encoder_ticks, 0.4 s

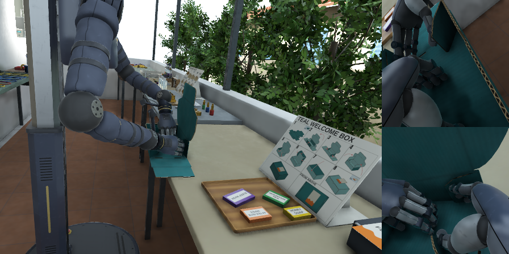R joints -15 42 -41 106 -17 0 112, 330 -72 851, 5 88 -47, 100 -8 -5, 72, tips 12 36 122, 24 122 116, 4 123 122, -14 122 116, -32 112 96. L joints 31 34 -74 99 -115 47 138, 348 27 817, 1 -2 -100, 6 100 -1, 74, tips 15 -3 124, 21 -91 125, 3 -92 126, -12 -91 122, -27 -93 108. Torso joints 826. Base. Camera 35 -1048 1234, 37 89 -28, 93 -35 11
1877,2523,1577,3249,1850,2052,3321,72,12,36,122,24,122,116,4,123,122,-14,122,116,-32,112,96,2403,2438,1210,3179,736,2586,3616,74,15,-3,124,21,-91,125,3,-92,126,-12,-91,122,-27,-93,108,826,0,0,2048

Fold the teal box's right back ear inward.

1814,2557,1632,3258,1859,2096,3313,75,15,35,123,25,126,114,5,127,120,-14,122,116,-32,112,96,2401,2432,1205,3166,730,2590,3619,72,16,-5,125,21,-91,125,2,-95,127,-12,-91,122,-27,-93,108,825,0,0,2048
